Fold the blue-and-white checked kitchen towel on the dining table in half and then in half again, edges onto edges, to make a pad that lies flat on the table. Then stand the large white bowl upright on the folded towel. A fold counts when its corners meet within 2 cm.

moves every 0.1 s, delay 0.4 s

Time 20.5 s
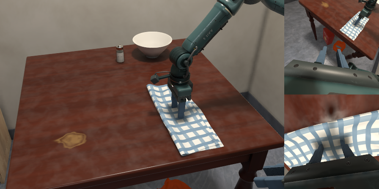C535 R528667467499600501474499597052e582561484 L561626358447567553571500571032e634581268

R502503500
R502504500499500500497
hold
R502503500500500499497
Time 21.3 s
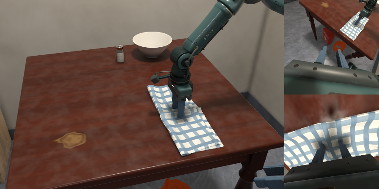C535 R528667467499600500474499596041e582561484 L561626358447567553571500571032e634581268

hold
R502504499499500500497
hold
R502503500500500499497
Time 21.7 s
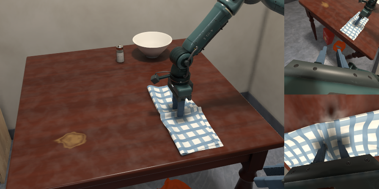C535 R528667467499600500474499596035e582561484 L561626358447567553571500571032e634581268

hold
R501504500499500499497
hold
R501503500499500500497
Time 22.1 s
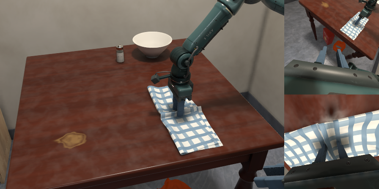C535 R529667467499600500474499596030e582561484 L561626358447567553571500571032e634581268

hold
R501503500500500499497
hold
R501503500499500499497
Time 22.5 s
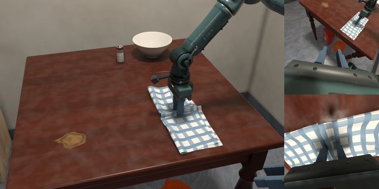C535 R528667467499600500474500596024e582561484 L561626358447567553571500571032e634581268

hold
R502503500500500500497
hold
R501503500500500499497
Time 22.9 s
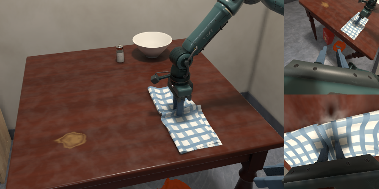C535 R528667467500600500473500596019e582561484 L561626358447567553571500571032e634581268

hold
R501503500499500500497
hold
R501503500500500500497
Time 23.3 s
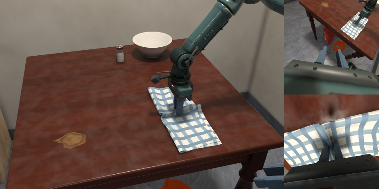C535 R529667467499600500473499596013e582561484 L561626358447567553571500571032e634581268

hold
hold
hold
R501503500499500499497
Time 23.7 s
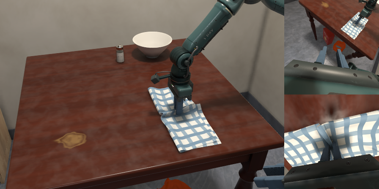C535 R528667467499600500473500596008e582561484 L561626358447567553571500571032e634581268

R500496500500500499500
R501487501
R501479500
R501475499499501500500
R501472498499502500506
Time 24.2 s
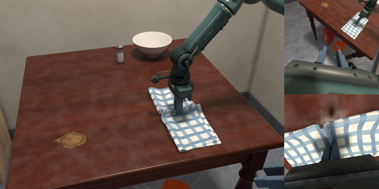C535 R529667467500600500473500596006e582560484 L561626358447567553571500571032e634581268

R501468497500502500500
R501465495500503500506e512484504
R502462494500504499500e513487507
R502462493500505499500e512487505
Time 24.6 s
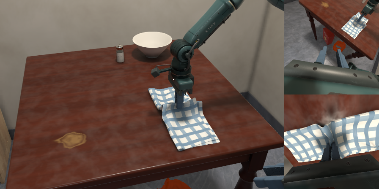C535 R529659467500600500474500597006e585556485 L561626358447567553571500571032e634581268

R503463490501507500500e511489504
R505466486501509500500e510490503
R506470483500512499500e507492501
R507474480500515499500e505495501 L500500500
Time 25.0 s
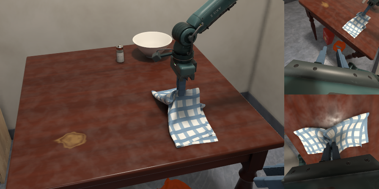C535 R529643465500600500479500598007e590549488 L561626358447567553571500571032e634581268

R508477477501517500500e503496499
R508478475500518500500e502494496
R509478474500518499500e500495496
R507483480500514499500e499498498
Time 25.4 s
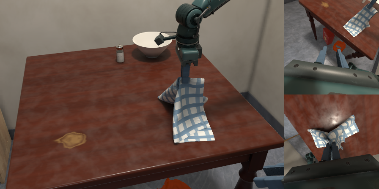C535 R532627458500600500496500600007e595544489 L561626358447567553571500571032e634581268

R503493491500507500500e499500499
hold
hold
hold
